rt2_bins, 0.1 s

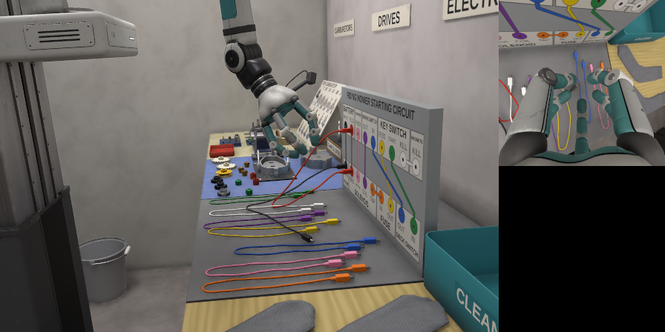R 544 -13 212, 47 -39 -79, -82 -53 -23, 38, tips 0 -27 147, 26 -9 147, 16 21 147, -16 22 147, -26 -8 147. Base. Camera 375 -941 416, 5 97 -25, 100 -6 -6

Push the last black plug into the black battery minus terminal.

0 127 120 117 129 130 120 194 128 128 128 128 128 128 128 128 128 128 128 128 128 128 128 128 128 128
